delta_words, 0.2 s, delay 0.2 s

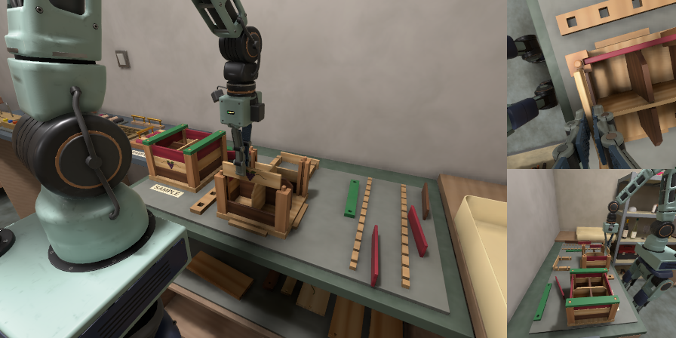R -30 306 576, -1 100 -1, 45 1 89, 7. Base. Camera 496, 0 48 88, 100 1 0

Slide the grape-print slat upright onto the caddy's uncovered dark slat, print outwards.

R right 1 down 17 open 1 B500500500
